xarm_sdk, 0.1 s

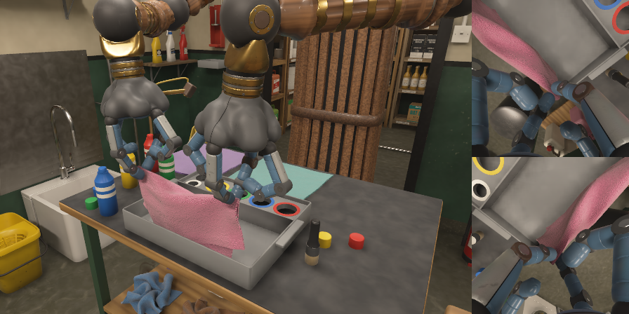R 829 -95 164, 0 12 -99, 100 0 0, 1, tips 0 1 172, 34 0 132, 1 21 181, -34 0 132. L 833 117 162, 0 -12 -99, -100 1 0, 0, tips 0 16 182, 35 0 132, 0 -3 172, -34 0 132. Base. Camera 1231 398 428, -77 -52 -37, -56 83 0
right.set_servo_cartesian([829.1, -94.8, 164.1, 179.9, -6.9, 90.0])
right.set_gripper_position(3)
right.move_thumb(0.0, 0.6, 171.8)
right.move_index(34.0, 0.1, 132.2)
right.move_middle(0.7, 20.8, 180.7)
right.move_ring(-34.1, 0.0, 132.2)
left.set_servo_cartesian([832.7, 116.8, 161.9, -179.9, -7.1, -90.4])
left.set_gripper_position(0)
left.move_thumb(0.0, 15.6, 181.7)
left.move_index(34.5, -0.2, 132.1)
left.move_middle(-0.1, -3.4, 172.4)
left.move_ring(-34.0, -0.3, 132.2)
base.move(0.0, 0.0, 0.0)

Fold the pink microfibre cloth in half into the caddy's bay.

right.set_servo_cartesian([827.3, -95.3, 160.3, 180.0, -6.9, 90.0])
right.set_gripper_position(0)
right.move_thumb(0.0, 3.9, 169.6)
right.move_index(34.1, 0.0, 132.9)
right.move_middle(-0.3, 8.3, 174.6)
right.move_ring(-34.2, 0.1, 132.9)
left.set_servo_cartesian([827.9, 117.4, 155.4, -179.9, -7.1, -90.4])
left.move_thumb(0.0, 3.5, 175.4)
left.move_index(34.7, -0.2, 132.0)
left.move_middle(-0.2, 3.1, 168.5)
left.move_ring(-34.0, -0.2, 132.8)
base.move(0.1, 0.0, 0.0)
